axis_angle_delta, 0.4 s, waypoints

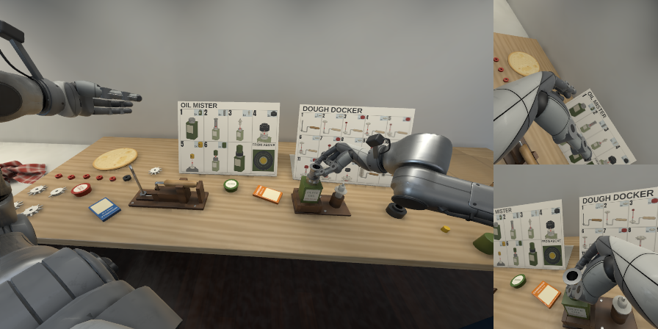R 606 86 160, -23 64 -73, 93 36 3, 13, tips 15 31 134, 16 71 135, 7 49 68, -11 47 60. L 378 546 358, 91 -32 -25, -24 -92 32, 104, tips 9 10 133, 25 -112 135, 6 -113 135, -11 -113 131. Base. Camera 129 47 492, 69 42 -59, 52 -86 0

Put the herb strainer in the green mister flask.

right position: 0.0 0.0 -1.7; rotation: -0.67 0.74 -0.03 0.3; gripper: 0.0; thumb: 0.0 0.7 -0.2; index: 0.1 -0.7 -0.2; middle: 0.0 -0.1 0.1; ring: 0.0 -0.1 0.1
left position: 0.0 0.0 -0.1; rotation: 0.39 -0.90 0.18 0.1
base: 0.0 -0.1 0.0
